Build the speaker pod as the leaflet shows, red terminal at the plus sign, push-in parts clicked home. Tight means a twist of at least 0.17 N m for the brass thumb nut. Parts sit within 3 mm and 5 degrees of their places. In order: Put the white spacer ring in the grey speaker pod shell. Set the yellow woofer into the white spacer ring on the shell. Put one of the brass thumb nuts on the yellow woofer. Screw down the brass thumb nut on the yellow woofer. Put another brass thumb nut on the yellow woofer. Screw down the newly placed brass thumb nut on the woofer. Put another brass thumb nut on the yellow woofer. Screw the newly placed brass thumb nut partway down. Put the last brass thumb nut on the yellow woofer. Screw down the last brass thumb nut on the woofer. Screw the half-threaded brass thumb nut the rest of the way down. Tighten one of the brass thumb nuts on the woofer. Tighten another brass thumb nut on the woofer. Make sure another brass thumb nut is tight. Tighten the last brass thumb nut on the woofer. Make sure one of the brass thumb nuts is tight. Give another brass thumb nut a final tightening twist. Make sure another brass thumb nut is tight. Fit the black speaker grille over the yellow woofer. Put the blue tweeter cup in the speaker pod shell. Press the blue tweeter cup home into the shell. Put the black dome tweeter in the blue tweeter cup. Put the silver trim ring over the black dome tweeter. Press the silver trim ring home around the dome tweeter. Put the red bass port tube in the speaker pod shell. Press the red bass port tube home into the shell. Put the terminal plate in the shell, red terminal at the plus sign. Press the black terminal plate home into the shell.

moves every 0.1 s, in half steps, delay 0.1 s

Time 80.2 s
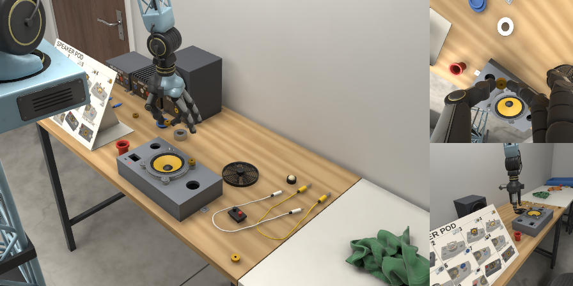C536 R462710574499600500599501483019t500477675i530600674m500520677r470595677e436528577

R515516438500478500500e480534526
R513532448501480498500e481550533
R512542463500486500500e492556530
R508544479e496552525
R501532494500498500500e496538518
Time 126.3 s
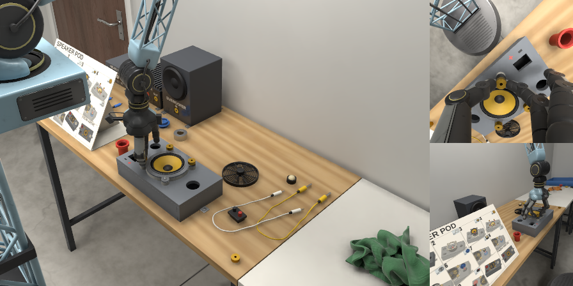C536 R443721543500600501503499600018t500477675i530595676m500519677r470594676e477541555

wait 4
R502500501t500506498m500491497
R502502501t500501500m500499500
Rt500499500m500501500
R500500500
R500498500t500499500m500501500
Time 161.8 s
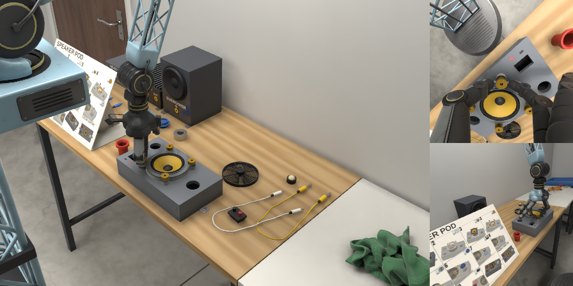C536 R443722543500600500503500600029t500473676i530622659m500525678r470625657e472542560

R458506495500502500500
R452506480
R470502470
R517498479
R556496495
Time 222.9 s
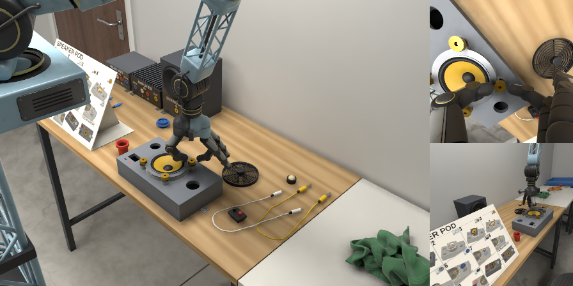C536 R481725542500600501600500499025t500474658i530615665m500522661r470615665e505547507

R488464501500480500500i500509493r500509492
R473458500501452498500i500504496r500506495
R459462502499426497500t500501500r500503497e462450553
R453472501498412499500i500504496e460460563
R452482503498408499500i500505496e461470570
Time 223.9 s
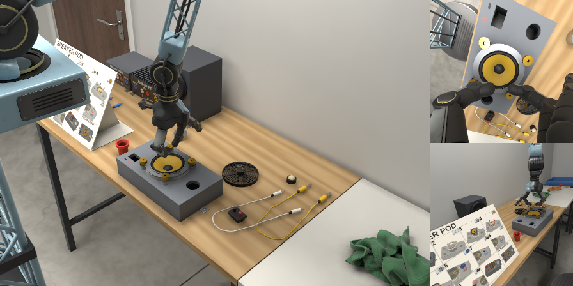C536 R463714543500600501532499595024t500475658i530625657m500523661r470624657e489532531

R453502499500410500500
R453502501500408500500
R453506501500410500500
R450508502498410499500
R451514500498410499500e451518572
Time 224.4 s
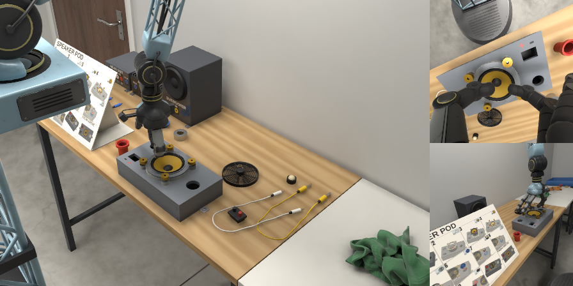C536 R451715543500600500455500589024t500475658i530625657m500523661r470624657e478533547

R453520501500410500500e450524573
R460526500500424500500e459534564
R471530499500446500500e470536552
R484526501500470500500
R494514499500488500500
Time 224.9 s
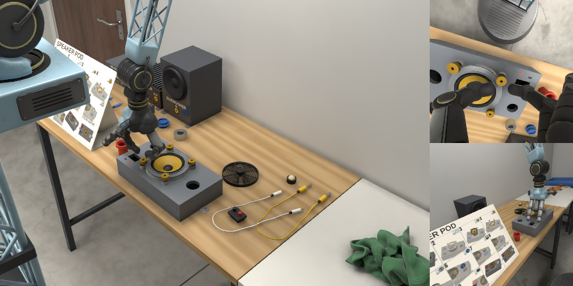C536 R442721543500600500414500550024t500475658i530625657m500523661r470624657e470541561

hold
hold
R500500500
R502502501
R502506501
R504512502
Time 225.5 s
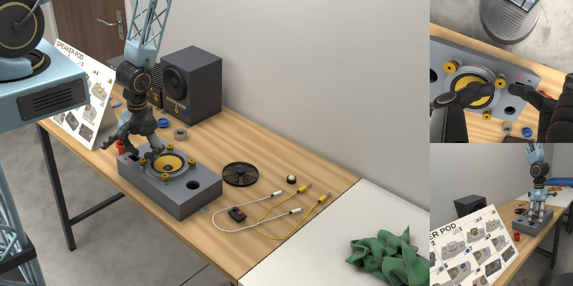C536 R442722543500600500413500549024t500475658i530625657m500523661r470624657e469541562

R504516502
R503516499t500501500m500498499
R501510498t500505500m500494499
R498504499
R500502500m500495500
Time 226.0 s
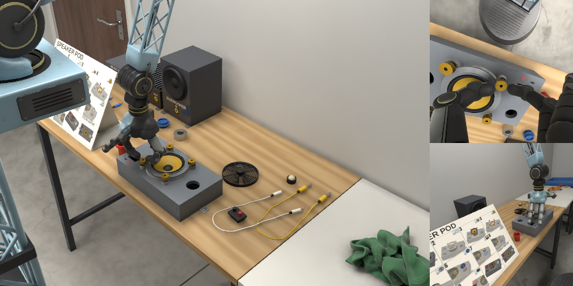C536 R443725544500600500413500550018t500478658i530625657m500519660r470624657e470545563

Rt500500501m500501500
Rt500508495i500497503m500485492r500497503
Rt500518489i500494505m500471480r500495505
Rt500525482i500493506m500461469r500493506
Ri500492506r500492506
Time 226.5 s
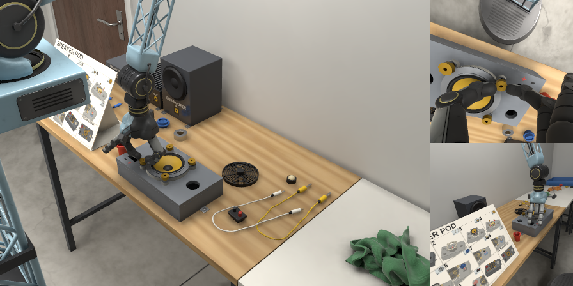C536 R443725544500600500413500549016t500479658i530621660m500519660r470622660e470545563

Rt500526482i500492506m500459468r500492506
R500502500500510500500i500492506r500492506
R500504500500526500500i500492505r500492505
R500506500500540500500t500526481i500492505r500492505
R500506500500546500500i500492505r500492505
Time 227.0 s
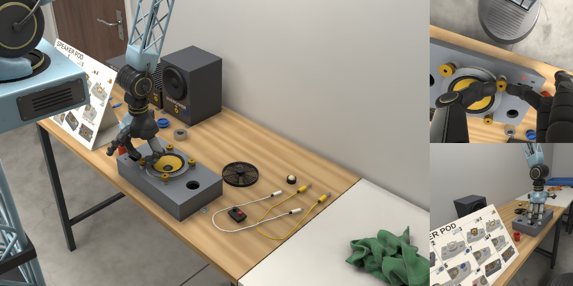C536 R443725544500600500418501557016t500479659i530609669m500518661r470609669e472545561

R499506502502540501500i500492505r500492505
R499506502502524501500i500493504r500492504
hold
hold
R499506502500538500500i500498501r500496501e532512471
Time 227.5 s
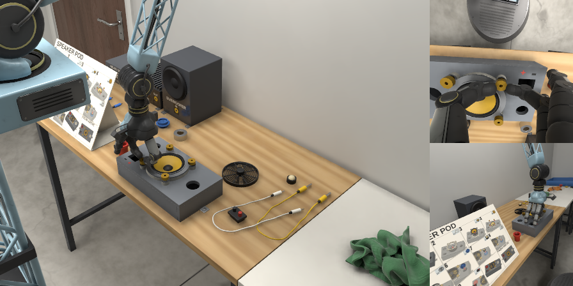C536 R443725544501600500431500572016t500479659i530599675m500518661r470598675e475545559

R499506502500566500500
R500506500502558501500
hold
R497504501
R496504500499504502500
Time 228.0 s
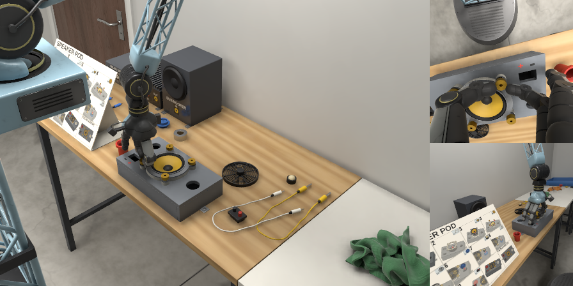C536 R443725544501600500456500590016t500479659i530598675m500518661r470594676e481547553

hold
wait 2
Rt500515491m500477486
Rt500499500m500499500
R496502500m500500501
Rt500499500m500501500
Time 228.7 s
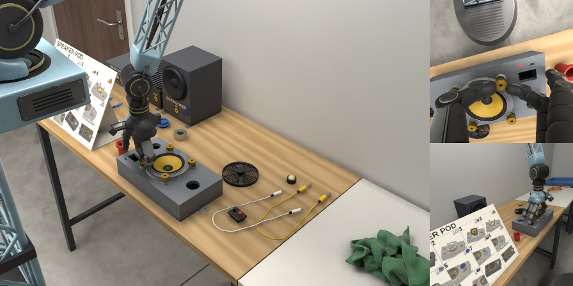C536 R443725544501600500456500590016t500478659i530598675m500517661r470594676e480546553

R498502499t500499500m500502500
Rt500499500i500502499m500502500r500502499
Rt500495500m500505500
Rt500494500
Rt500496500i500502499r500503499
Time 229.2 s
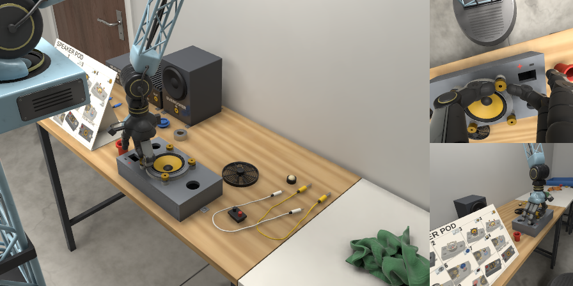C536 R443725544500600500457500590024t500474659i530599675m500522661r470596675e481547553

Rt500500499i500513492r500513493
R500492500t500502499i500516490m500500499r500517491
R500478500t500503499i500515490m500499499r500520488
R500466500t500502500i500513490r500516489
R498460499i500510492r500511491
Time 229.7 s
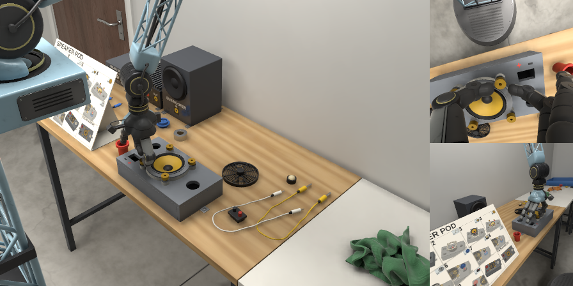C536 R443722544500600500457500590024t500475658i530617663m500522660r470617663e479543552

R500468500i500507494r500507494
hold
R501498498500500500500i500501499
Ri500504497
R500500500
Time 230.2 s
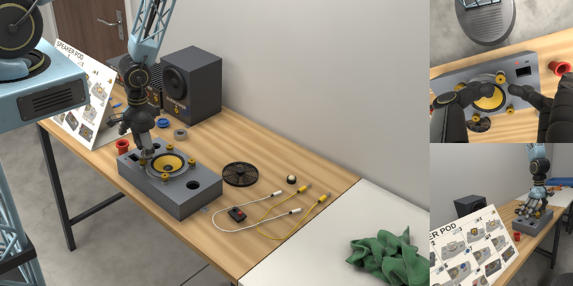C536 R443718544500600500457500590024t500475658i530623659m500522660r470624657e478538551

Ri500503497
Rt500493508i500501499m500508507
Rt500472519m500529518
Rt500451520m500546519
Rt500445511m500553511
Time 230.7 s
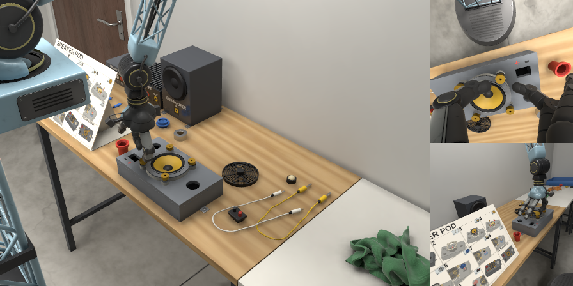C536 R443718544500600500457500590073t500452676i530625656m500549677r470625657e478538551

Rt500459502m500538502
Rt500474496m500524497
hold
Rt500494498
Rt500499499m500499499
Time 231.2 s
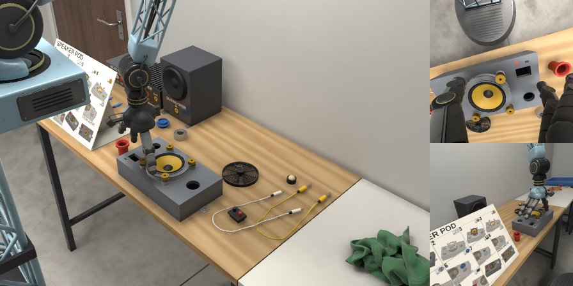C536 R443718544500600500457500590152t500409676i530625656m500590678r470625657e478538551

R500494500t500504500m500495500
R504488500t500508500m500492500
R513480500500498500500t500509500m500490500
R526476502t500510499m500490500
R545478504500496500500t500509499m500490499
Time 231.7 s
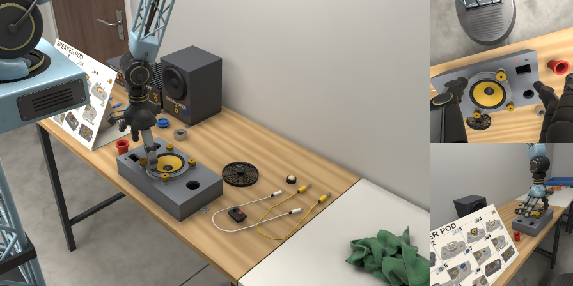C536 R445714544500600500456500590135t500419677i530625656m500577678r470625657e476534550

R559484507500496500500t500507499m500490499
R567490509500494500500t500506500m500489500
R570496508500496500500t500506500m500489500
R570502508500494500500t500507500m500489501
R570506508500494500500t500508500m500489500
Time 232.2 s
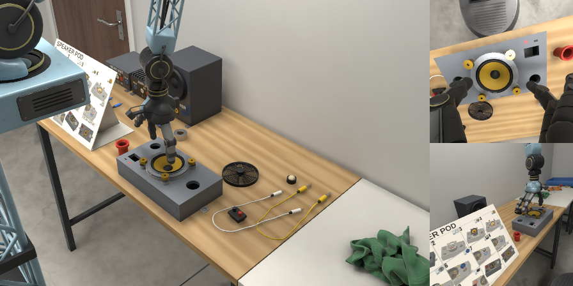C536 R461712546500600500452500588109t500429676i530625656m500561678r470625657e476528546

R570508508t500509500m500488500
R570510508500496500500t500509500m500488500
R567512509500494500500t500509500m500489500
R567512509500494500500t500509500m500489500
R570514508501496498500t500509500m500489500
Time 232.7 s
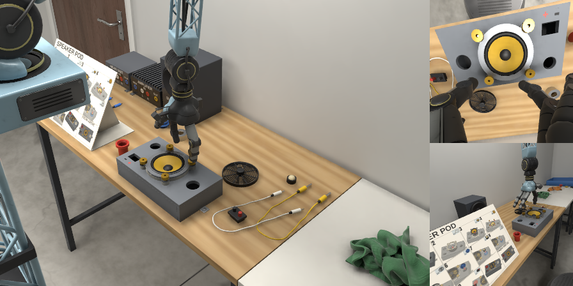C536 R478715548499600500448499586081t500440676i530625656m500544678r470625657e479530543

R570516508503496499500t500509500m500488500
R568518507502494501500t500509500m500488500
R565518508500494500500t500510500m500495500
R565520508500494500500t500511500m500496500
R566522511t500512500m500498500
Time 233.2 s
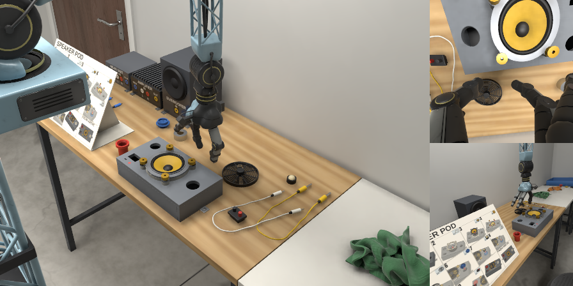C536 R495719551499600501444499583055t500453676i530625656m500532678r470625657e485535540

R566524506501496498500t500512500
R566526506501496498500t500508500
R564528507500494500500t500510497i500497503m500483495r500497502e520538496
R561532508500494500500t500502499i500499500m500499500r500501500e518542500
R559536507t500504500m500503501r500501499e518544500
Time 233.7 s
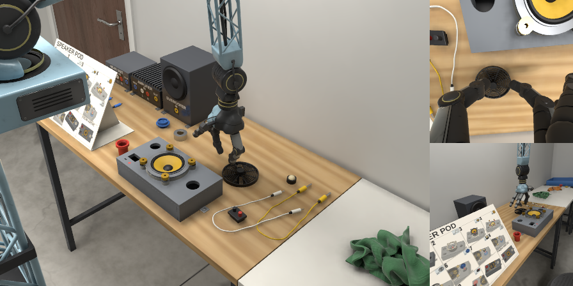C536 R511726552499600501441499580031t500467675i530624658m500521676r470623658e490544539

R555538507501496498500i500501499e520548496
R544538506e518544496
R530536504t500501500e515540496
R515528501e510530498
R506518501e504516500
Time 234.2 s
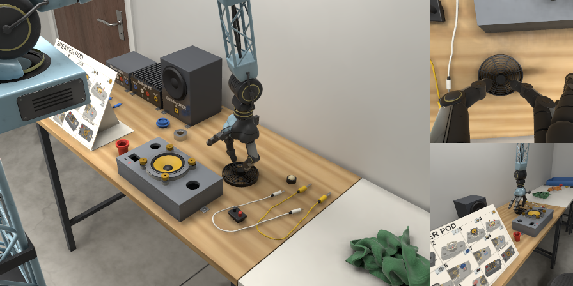C536 R521735554499600501439499579037t500468676i530625657m500529678r470624657e494554538

R502510501e502510501
Re502506501
hold
hold
hold
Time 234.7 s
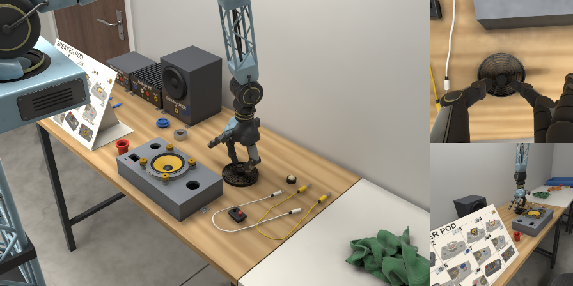C536 R521736554499600501439499579037t500469676i530625657m500529678r470624657e494555538

R499508502
R498518504
R499526502
R500526500t500501500m500498500
R500518500t500505500m500494500
R500508500t500508500m500491500
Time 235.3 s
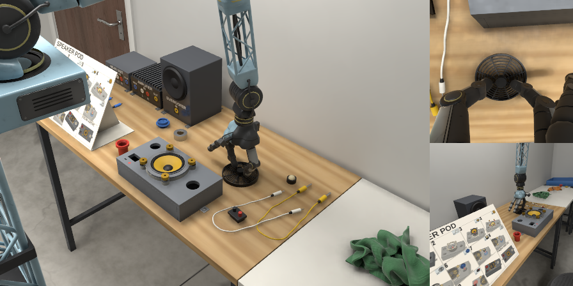C536 R521741554499600501439499579036t500469676i530625657m500529678r470624657e495560539

R499504502502498501500t500511500m500493500
Rt500505500m500494500
Rt500505500m500499499
R497504501t500505500
Rt500505499i500498502m500490497r500498502
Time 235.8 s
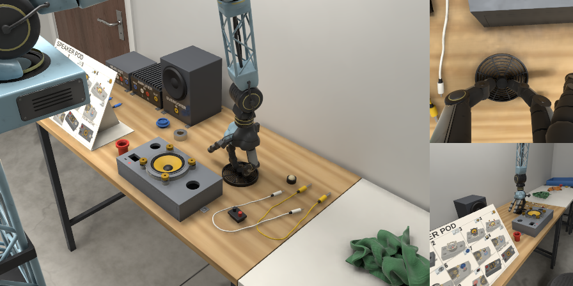C536 R521741554500600501439499579024t500476676i530625657m500523679r470624657e495560539

Rt500510496i500493506m500482494r500494505
Rt500513495i500493506m500477492r500493506
Ri500492506m500479492r500492506
Ri500492506r500492506
R499494497i500492506r500492506
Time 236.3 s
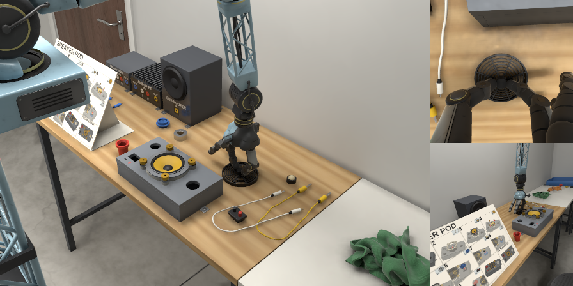C536 R521741554499600501439498579018t500478675i530616664m500520678r470617663e495560539

R499480497i500492505r500492505
R496452498i500492505r500492505
R489422499i500492505r500492505
R471406495i500492505r500492505e468406502
R449404490i500492504r500492504e460402504
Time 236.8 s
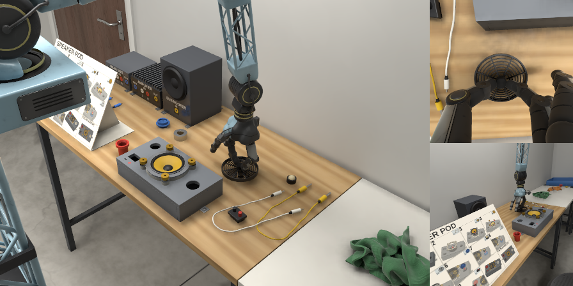C536 R520731554499600502439498579018t500478675i530605672m500520678r470605671e492547537

R428414487i500495502r500492504e459408502
R414426484i500497501r500494503e461416498
R406438482i500496502r500496502e460426500
R400446481e461434503
R398454480e462444504
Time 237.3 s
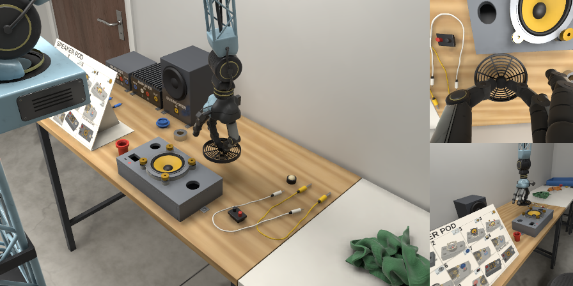C536 R500711550500600502439498579018t500478675i530596676m500520678r470595676e482526537

R394462480
R392476479498500499500
R389488480e478484513
R394508480e492508521
R408530483e508534524
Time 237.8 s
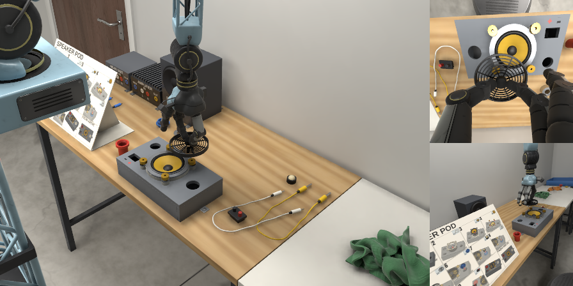C536 R474705545501600501439499579018t500478675i530594677m500520678r470595676e476520539

R435546487e520552523
R465548494501500503500e522554518
R487532498e516536508
R498514499e508516502
Re504506497
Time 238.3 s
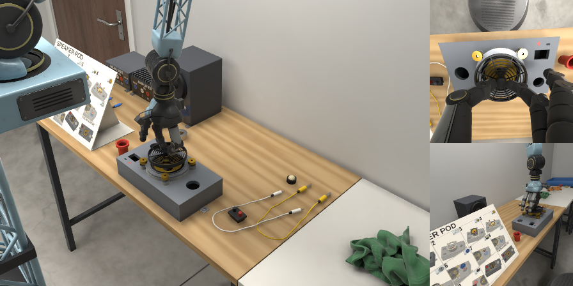C536 R462714543500600502439499579018t500478675i530594677m500520678r470595676e480530543

hold
R500500500
hold
R500508500
R500514500
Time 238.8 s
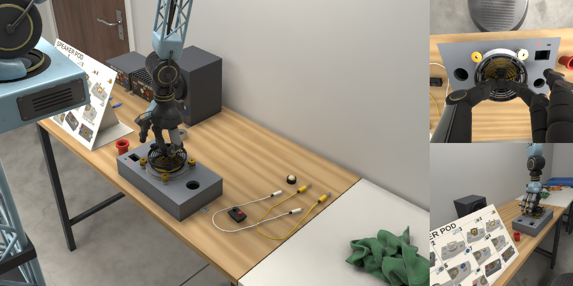C536 R462714543500600502439498579018t500478675i530594677m500520678r470595676e480530543

R500518500
R500518500
R500520500
R500518500
R500512500
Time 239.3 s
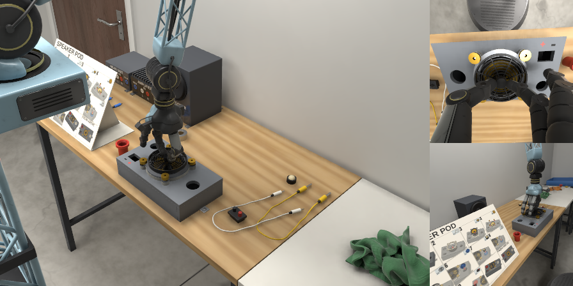C536 R462719543500600502439498579018t500478675i530594677m500520678r470595676e482535544

hold
hold
R500508500t500516493i500502499m500474488r500502499
R500514500t500529486i500505497m500456474r500505498
R499520502t500539477i500504498m500443458r500503498
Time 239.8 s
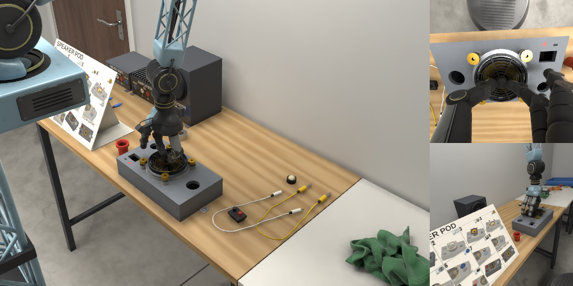C536 R462720543500600502439499579017t500479675i530596676m500520677r470597675e482536545

R499528502t500539477i500501499m500442458r500500499
R499534502i500498501r500498501
R499536502i500497501r500498501
R499538502
hold
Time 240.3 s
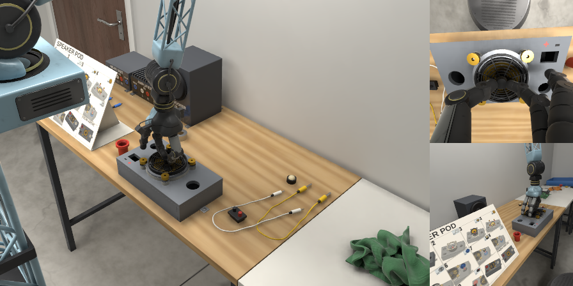C536 R462721543501600501439500579016t500480673i530595676m500519676r470596675e481537547

hold
R500526500
R500516500e519518485
R500508500e518508482
R500498500t500530486m500454473r500499501e513500484
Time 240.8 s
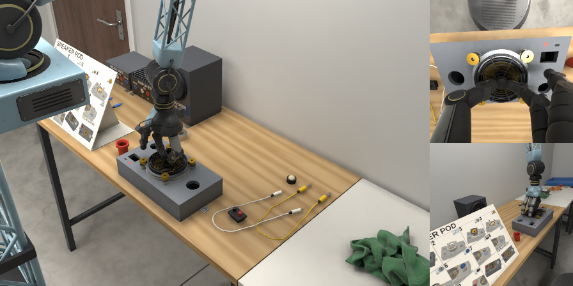C536 R462720543500600501439499579016t500479673i530595676m500519676r470596676e482537546

R500496500t500511496m500482494r500499500e509498487
Rt500500499m500500501r500500499e506498492
Rr500501500
R500498500t500500499m500500499r500501500
R500486500t500499500m500500499
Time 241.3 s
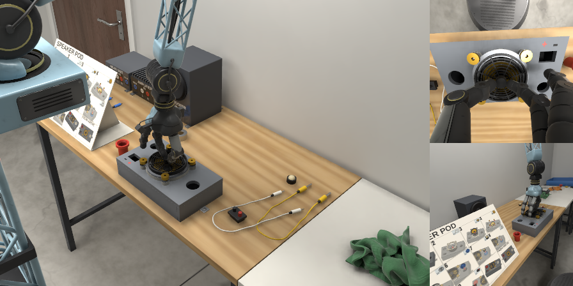C536 R462720543500600502439498579020t500477673i530595676m500521678r470596676e483536544

R500470500t500498500m500502499
R500460500t500496500i500504498m500505499r500503498
R500462500t500495501i500515492m500506500r500516491
R500476500t500495502i500517491m500506501r500517491
Rt500496502i500520488r500516490
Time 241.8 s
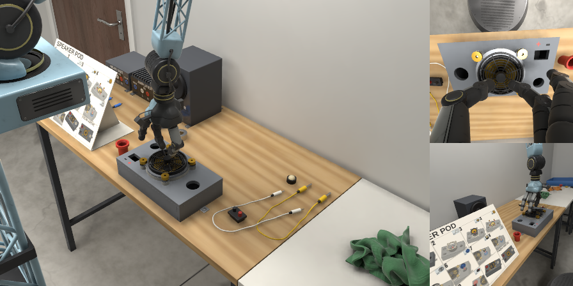C536 R462712543500600502439498579029t500473674i530607670m500526677r470608669e479528543

Rt500497502i500516489r500514490
Rt500498501i500511491r500512491
Ri500506495
R500494504t500496500i500503497m500504500r500504497
R503482513t500492500i500505496m500508500
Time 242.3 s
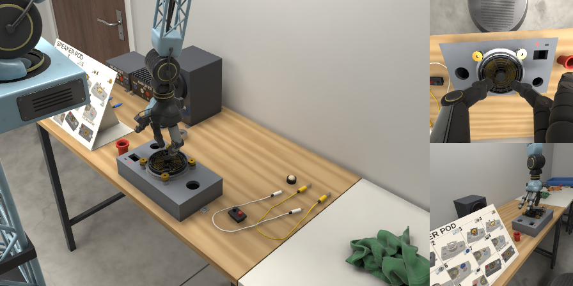C536 R462712543500600502439498579035t500470676i530622660m500529678r470624658e479527543

R505474538t500490500i500503497m500510500
R509474572501498498500t500492500
R505482601504496497500
R504494616504494496500
R502504617504494496500
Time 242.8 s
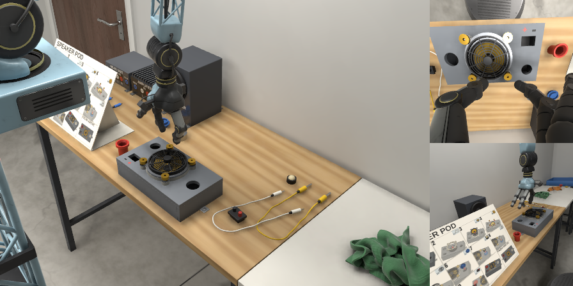C536 R464707562501600504437498578055t500460676i530625657m500538678r470624657e466522552

R499512618504496496500
R495518616504496496500
R491522616504496496500
R487526614504494496500
R484530613506496496500
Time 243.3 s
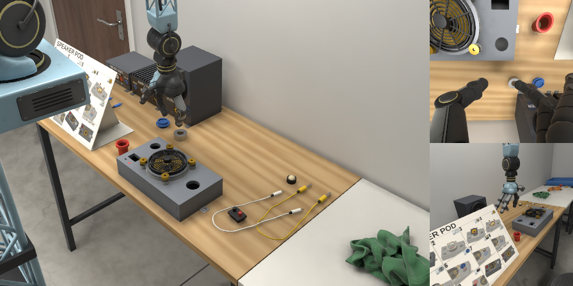C536 R462711591504600507434497575055t500460676i530625657m500538678r470624657e450528569

R479536610507496495500
R475540608507496495500
R470544604505494494500
R467550602505494494500
R462558593505494494500
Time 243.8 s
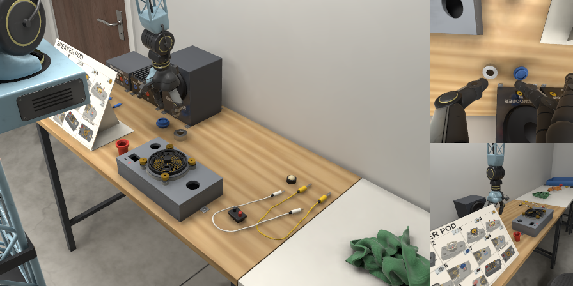C536 R455722618508599512431497572055t500460676i530625657m500538678r470624657e435541584

R462568581506496496500
R468566560506496496500
R479556534
R491536513
hold
